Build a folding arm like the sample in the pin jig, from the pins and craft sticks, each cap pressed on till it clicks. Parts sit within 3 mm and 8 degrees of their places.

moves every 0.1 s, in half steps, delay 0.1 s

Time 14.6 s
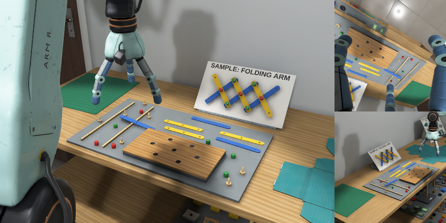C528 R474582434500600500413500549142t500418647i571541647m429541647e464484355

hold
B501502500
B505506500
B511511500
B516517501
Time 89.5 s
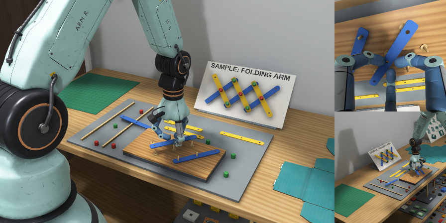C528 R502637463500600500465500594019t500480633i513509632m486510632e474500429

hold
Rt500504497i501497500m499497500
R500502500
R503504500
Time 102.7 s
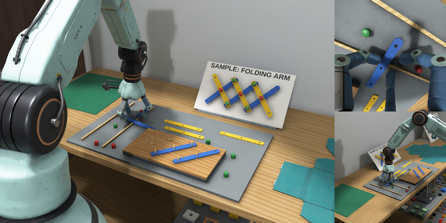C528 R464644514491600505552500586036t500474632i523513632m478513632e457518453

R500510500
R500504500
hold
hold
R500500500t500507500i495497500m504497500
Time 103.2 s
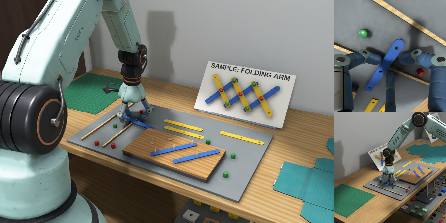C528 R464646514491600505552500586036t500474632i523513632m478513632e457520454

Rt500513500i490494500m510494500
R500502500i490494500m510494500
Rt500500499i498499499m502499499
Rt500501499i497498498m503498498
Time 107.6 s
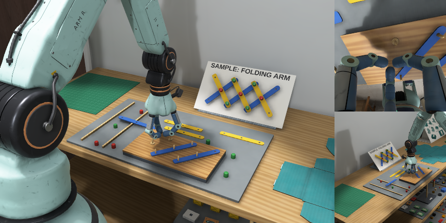C528 R493638472500600500535500406010t500487633i511507632m489507632e469501433

R498490504500492500500t500494500i505503500m495503500
R496482511501484502500t500487500i512506500m489506500
R488482520501466502500m490506500
R481488531501448502500i507504500
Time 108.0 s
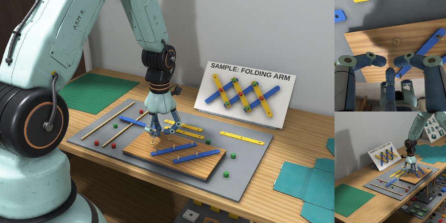C528 R492636473500600500541501409021t500481633i516509632m484509632e468500432

R477492536501438502500
R477496541502434503500
R475498540502432503500
R477500539502434503500
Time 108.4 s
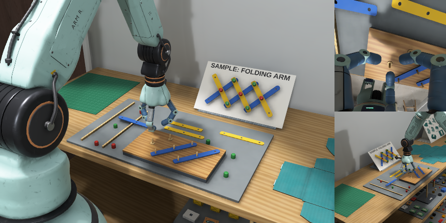C528 R487633481498600501576502435036t500474633i522513632m478513632e466501435

R477502539504432502500
R475502540504432502500
R475502540504434502500
R475504540504432502500
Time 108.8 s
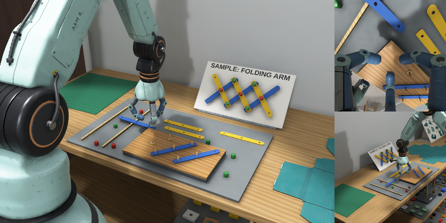C528 R482634489496600501598504481036t500474633i522513632m478513632e463503439

R477506539506432501500
R477506539506434501500
R477506539506434501500
R475508540507432502500
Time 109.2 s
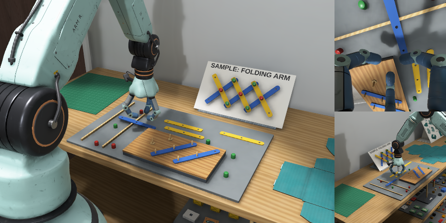C528 R477635498495600502595504532036t500474633i522513632m478513632e461507443

R475508540507434502500
R477510539506434501500
R479512535506442501500
R482514529506450501500
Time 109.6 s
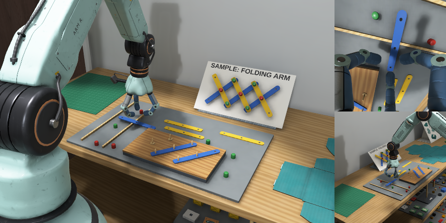C528 R471636507493600503567503574036t500474633i522513632m478513632e459511447

R488512520504464499500
R492512512503478500500
hold
R500502500500498500500
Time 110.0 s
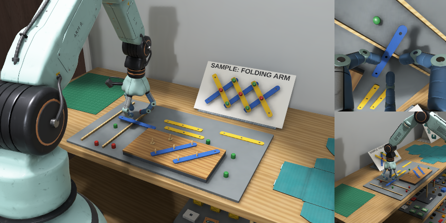C528 R468639512492600504543500590036t500474633i523513632m478513632e458515451

hold
R500500500
R498502501
R491504505
R483508508
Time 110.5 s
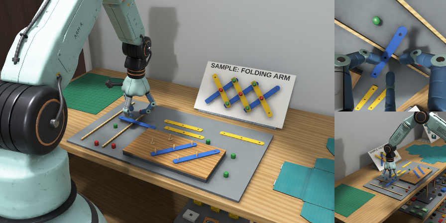C528 R468640512491600504542500591036t500474633i522513632m478513632e458515451

R481514508501498502500
R481518508
R487522506
R496522501
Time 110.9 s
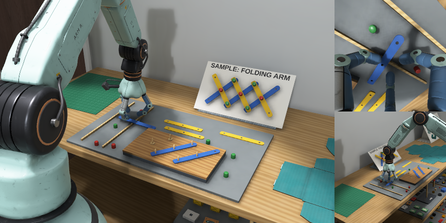C528 R464642513491599504541500591036t500474633i523513632m478513632e457517453

R500518500
R500510500
R500504500
hold
